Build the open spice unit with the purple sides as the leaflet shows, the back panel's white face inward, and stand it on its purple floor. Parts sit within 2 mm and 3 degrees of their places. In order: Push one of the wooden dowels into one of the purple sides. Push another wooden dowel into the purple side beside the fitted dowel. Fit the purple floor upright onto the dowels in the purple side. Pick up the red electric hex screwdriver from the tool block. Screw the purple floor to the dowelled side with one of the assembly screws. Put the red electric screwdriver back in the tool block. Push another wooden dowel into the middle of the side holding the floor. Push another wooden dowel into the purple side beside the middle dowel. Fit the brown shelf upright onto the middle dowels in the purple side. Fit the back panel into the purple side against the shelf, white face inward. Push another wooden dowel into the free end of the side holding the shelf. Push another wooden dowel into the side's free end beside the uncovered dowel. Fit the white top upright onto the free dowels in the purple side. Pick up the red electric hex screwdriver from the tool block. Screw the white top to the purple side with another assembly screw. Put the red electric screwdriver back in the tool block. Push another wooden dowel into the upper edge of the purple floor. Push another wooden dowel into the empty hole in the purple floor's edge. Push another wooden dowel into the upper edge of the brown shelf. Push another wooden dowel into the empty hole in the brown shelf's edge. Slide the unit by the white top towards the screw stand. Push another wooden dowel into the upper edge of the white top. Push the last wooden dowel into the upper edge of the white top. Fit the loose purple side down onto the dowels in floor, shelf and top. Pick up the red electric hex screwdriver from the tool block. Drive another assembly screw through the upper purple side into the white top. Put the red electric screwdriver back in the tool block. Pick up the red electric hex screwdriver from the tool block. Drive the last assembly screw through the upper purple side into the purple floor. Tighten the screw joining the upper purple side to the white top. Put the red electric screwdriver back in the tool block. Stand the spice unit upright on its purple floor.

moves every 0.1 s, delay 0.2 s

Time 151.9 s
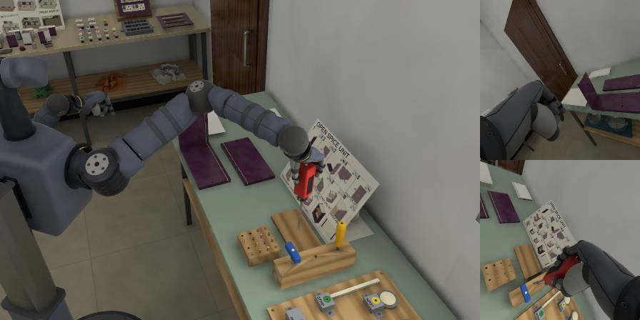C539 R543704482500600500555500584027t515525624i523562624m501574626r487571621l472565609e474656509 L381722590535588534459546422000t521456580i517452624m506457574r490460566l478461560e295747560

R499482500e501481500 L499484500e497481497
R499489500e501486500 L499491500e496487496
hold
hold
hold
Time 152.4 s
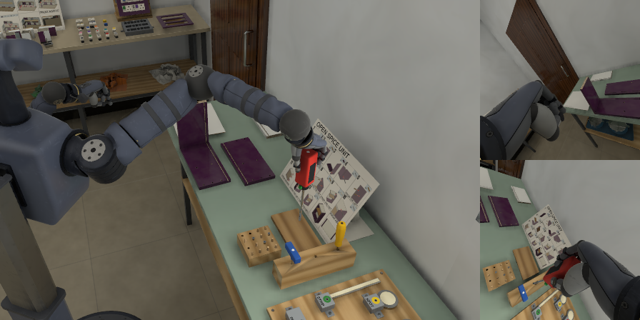C539 R543694482500600500555500584027t515525624i523562624m501574626r487571621l472565609e474646510 L380712589534588534459546422000t521456580i517452624m506457574r490460566l478461560e294737560

L500499501
hold
R499498500 B500500505
B500500518
R499498501 L498499500 B500500534
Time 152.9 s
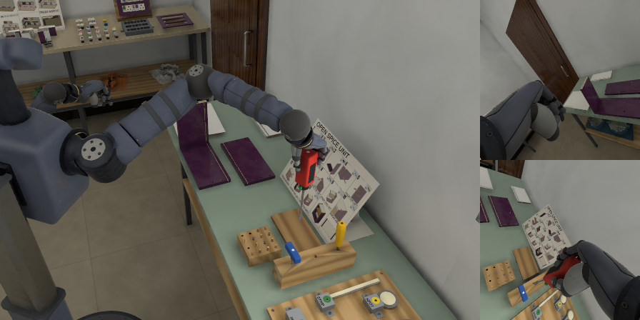C539 R543695482500600500555500584027t515525624i523562624m501574626r487571621l472565609e474646510 L381712590534588534459546422000t521456580i517452624m506457574r490460566l478461560e294737560

R498498503 B501500549
R497497504 B501500560
R497497503 L497501502 B500500569
L497500500 B500500572
R498498499 B501500570
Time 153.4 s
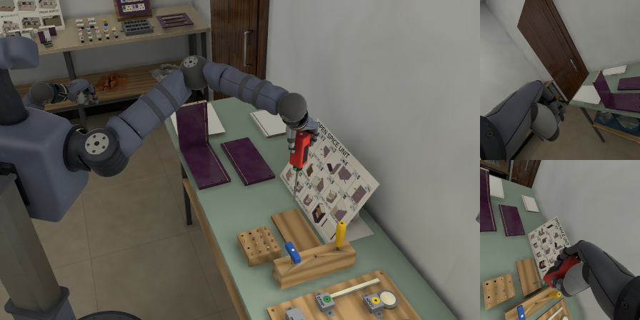C539 R541695503500600500545500589027t515525624i523562624m501574626r487571621l472565609e467646526 L367712592530588537468546418000t521456580i517452624m506457574r490460566l478461560e282736551

B501500565
B501500558
B501500546
R501499498 B501500531
L501500500 B501500515
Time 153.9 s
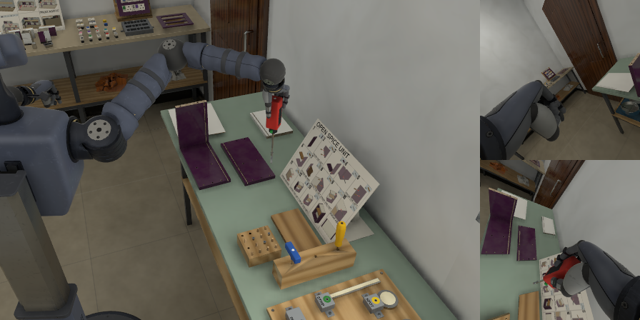C539 R525695551500600500521500598027t515525624i523562624m501574626r487571621l472565609e448646553 L334712591520588544490546412000t521456580i517452624m506457574r490460566l478461560e263737530

R502499496 L502499499 B503500503
B507500499
R501499499 B512500500
L500501502 B518500503
B523500505
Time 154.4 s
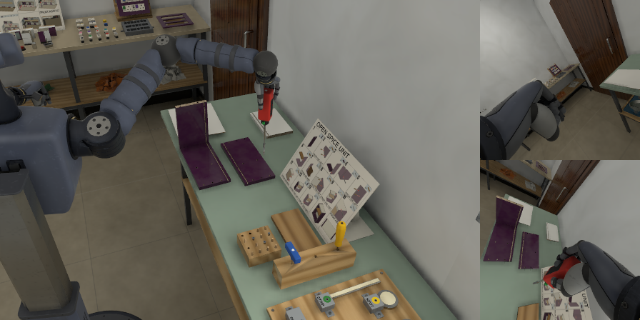C539 R519695563500600500514500599027t515525624i523562624m501574626r487571621l472565609e444646559 L325712590517588545496547412000t521456580i517452624m506457574r490460566l478461560e260737527

B529500507
B534500508
B539501509
B543501509
B547501507
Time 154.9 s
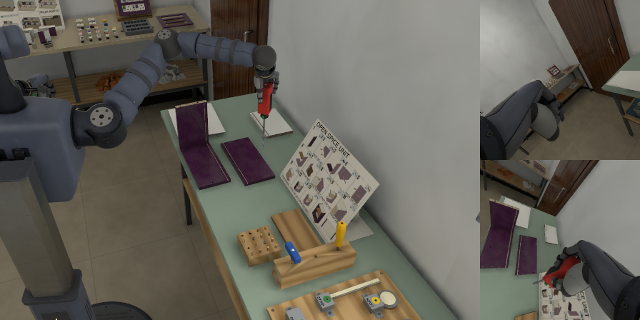C539 R518695575500600500515500599027t515525624i523562624m501574626r487571621l472565609e443646571 L325712604517588545495546412000t521456580i517452624m506457574r490460566l478461560e260737541

B552501505
B556502505
B560502504
B563502502
B566501500
